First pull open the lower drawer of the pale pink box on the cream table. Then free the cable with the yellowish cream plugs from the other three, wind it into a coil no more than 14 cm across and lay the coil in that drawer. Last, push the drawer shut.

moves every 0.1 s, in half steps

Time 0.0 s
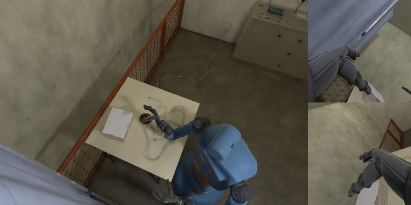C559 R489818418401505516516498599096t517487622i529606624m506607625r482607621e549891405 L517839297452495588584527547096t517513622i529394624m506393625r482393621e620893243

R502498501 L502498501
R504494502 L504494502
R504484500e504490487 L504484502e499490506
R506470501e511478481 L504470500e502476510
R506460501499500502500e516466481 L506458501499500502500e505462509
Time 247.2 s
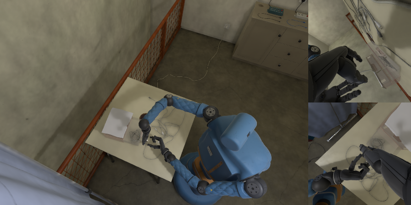C559 R508849377573565479438576518028t558603574i533643597m506653601r478644598e538811443 L502876386404509528472500404044t517492626i527413627m506451599r487461584e591850294

Rr501501500 Lt500526496m500441535r496446548
Rm500499500r501501499 Li501486497m500451515r495438526
Rm500499500r501501499 Lm500477501r497466506
Rr501500500 Lm500491499r498483498
Rr501501498 Lr499492498
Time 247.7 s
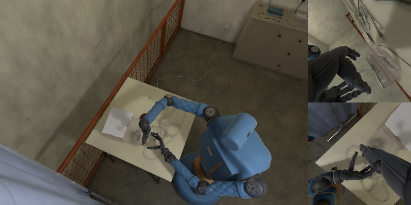C559 R508849377573565479438576518028t558603574i533643597m506653601r478644598e538811443 L502876386404509528472500404096t516512622i529394623m506394624r482397622e591850294

Rr501501498 Lt500498501i500502501m500501500r500496498
Rr501501498 Lt500487502i499510501m500508500r500505499
Rm500500501r501500499 Lt500481502i498516501m500512500r501512500
Rr501500500 Lm500512500r501512500
Rr501499501 Lt500489500i499511500m500512500r501512500
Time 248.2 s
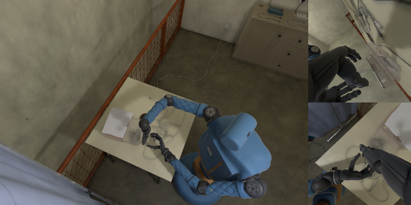C559 R508849377573565479438576518028t558603574i533643597m506654601r478644597e538811443 L502876386404509528472500404069t517494624i528410625m506407624r483407621e591850294

Rr501499501 Li499512500m500512500r501512500
Rm500499500r501500500 Lt500493500i499510500m500512500r501512500
Rm500500499r501500501 Lt500495500i500505500m500505500r500505500
Rm500499500r501500501 Li500502500m500505500r500505500
Rm500499501r501501500 Lt500501500m500501500
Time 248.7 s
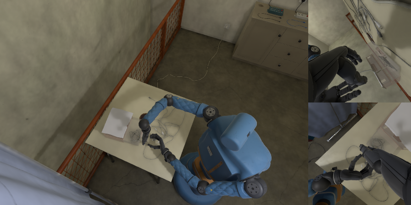C559 R508849377573565479438576518028t558603574i533643597m506653601r478643598e538811443 L502876386404509528472500404049t517487624i526421625m506420625r484420621e591850294

Rm500500501r501502498 Lt501493500i500505500m500503500r500502500
Rr501502498 Lt500498500i500501500m500501500
Rr501497502 Lt500494500i500503500m500503500
Rr501501498 Lt500502500i500498500m500500501
Rr501500499 Lt500502500m500499500
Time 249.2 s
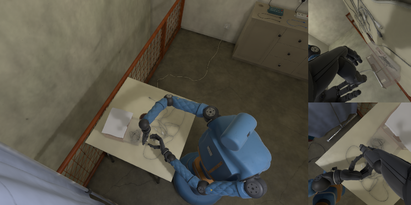C559 R508849377573565479438576518028t558603574i533643597m506653601r478643599e538811443 L502876386404509528472500404043t517483624i526424625m506423625r485421621e591850294

Rm500500499r501503497 Lm500499500
Rr501502498
Rm500499500r501502498
Rm500499501r501501499
Rm500501500r501500499 Lt500498500i500501500m500501500r500501500
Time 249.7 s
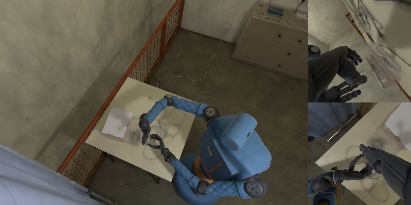C559 R508849377573565479438576518028t558603574i533643597m506653601r478645596e538811443 L502876386404509528472500404046t517485624i526422625m506422625r485421621e591850294

R507494495m500501500r501500500 L496496500t500495500i500505500m500505500r500505500
R510492489m500499501r501500500 L487494500t500494500i499506500m500506500r501506500
R511492486m500499501r501500500 L483494503t500490500i499507500m500507500r501510500
R512492484m500499502r501500500 L484494506t500496500i500505500m500505500r500505500
R510492489r501500500 L485494504t500496500i499505500m500505500r500505500
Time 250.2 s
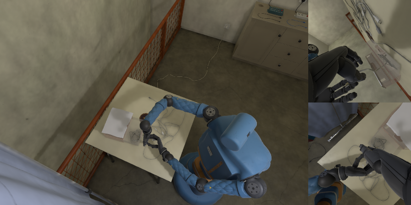C559 R510848374573565479437576518028t558603574i533643597m506654601r478644596e537811442 L498876387404509528472500404029t517476624i526430625m506430625r485431621e588846297

Rm500499501r501500500 L488494503i500502500m500501500
Rm500497503r501500500 L488496501t501488498i500506499m500503499
Rr501500500 L490496502t500498500i500501500m500502500
Rm500499500r501500500 L495496502t500493498i500505499m500504499
Rm500500499r501500501 L500496500t499504500i500499500m500501500
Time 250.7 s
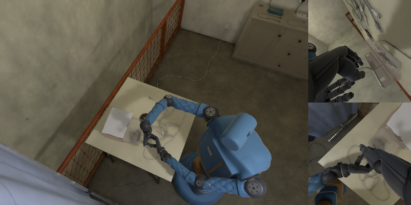C559 R510848374573565479437576518027t558603574i533643597m506651603r478644597e537811442 L494875388404509528472500404019t517470623i525435624m506434624r486433621e586842301

Rm500501499r501500501
Rm500500501r501500500 Lt500504501
Rm500500501r501500500
Rm500500499r501500499 Lr500501500
Rm500501499r501501499 Lt500495500i500504500m500504500r500505500
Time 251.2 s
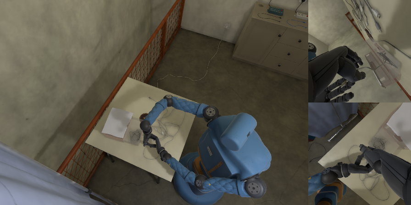C559 R510848374573565479438576518028t558603574i533643597m506652602r478643598e537811442 L494875388404509528472500404022t517473623i525434624m506434624r486434621e586842302

Rr501501499
Rr501501499 Li500504500m500504500r500505500
Rm500500499r501500499 Lt500496500i500504500m500504500r500505500
Rm500501499r501501499 Li500504500m500504500r500505500
Rm500499500r501501499 Lt500496500i500504500m500505500r500505500
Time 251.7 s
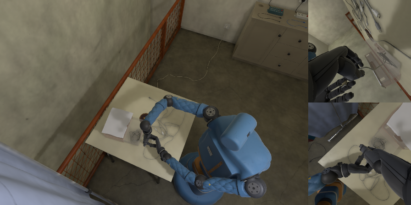C559 R510848374573565479438576518029t558603574i533643597m506655599r478645596e537811442 L494875388404509528472500404008t517466623i525441624m506441624r486442621e586842302

Rm500498502r501500500 Lt500496500i500504500m500505500r500505500
Rr501500500 Lt500496500i500504500m500505500r500506500
Rm500499501r501500500 Lt500496500i500505500m500505500r501506500
Rr501500500 Lt500496500i500505500m500505500r501506500
Rm500499501r501500500 Lt500495500i499505500m500505500
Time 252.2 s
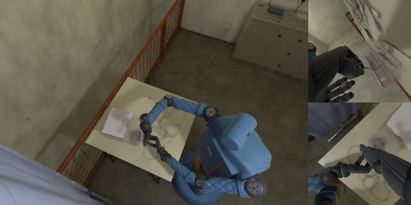C559 R510848374573565479438576518028t558603574i533643597m506652602r478644597e537811442 L494875388404509528472500404000t517463624i524446625m506448625r487450622e586842302

Rm500499501r501500500 Lt500493499i499506499m500506499
Rr501500500 Lt500494499i500504499m500503499
Rm500499501r501500500 Lt502479493i499512496m500507497
Rm500499501r501500500 Lt504467485i498519492m500510494
Rr501500500 Lt506461480i498523489m500513493
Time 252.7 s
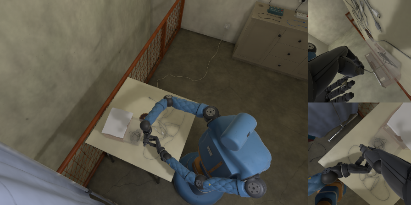C559 R510848374573565479438576518027t558603574i533643597m506652602r478644597e537811442 L494875388404509528472500404000t516462625i524449625m506450625r487452621e586842302

Rm500499501r501500500
Rr501500500
Rr501500500
Rm500500501r501500500 Lt507464481
Rr501500500
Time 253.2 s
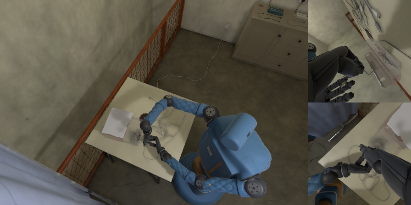C559 R510848374573565479438576518027t558603574i533643597m506652602r478644597e537811442 L494875388404509528472500404000t515459624i524451624m506451625r487452621e586842302

R504492497m500501500r501500500
R504486497m500501499r501500500e496488498
R504482497m500501498r501500500e497482501
R503480499m499500500r501500500e497480501
R503478499m500500499r501500501
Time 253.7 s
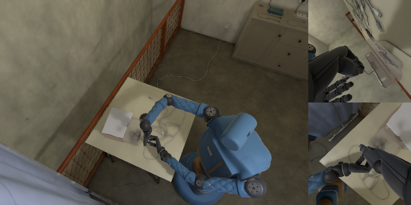C559 R510845374573564478438577517028t558603574i533643597m506653602r478645595e537808442 L494875388404508528472500404000t514458624i524451624m506451625r487452621e586842302

R503478499m500501498r501500501
R503478499r501498502
R503476499r501499501
R503474499m500503496r501499501e496478498
R501474498r502497503e495474497
